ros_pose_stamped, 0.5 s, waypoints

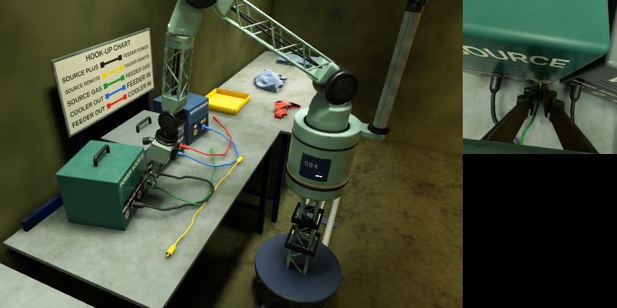R 455 -624 80, 8 -32 -95, -97 -25 0, 16. Base. Camera 1449 152 1006, -78 -32 -53, -41 91 4
pose: {position: {x: 0.4550, y: -0.6242, z: 0.0804}, orientation: {x: 0.780, y: -0.604, z: 0.130, w: 0.102}}
gripper: {position: 0.0165}
base: {forward: 0.0000, left: 0.0000, turn_left: 0.000}

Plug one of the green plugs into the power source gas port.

pose: {position: {x: 0.4573, y: -0.6336, z: 0.0798}, orientation: {x: 0.780, y: -0.603, z: 0.132, w: 0.102}}
gripper: {position: 0.0000}
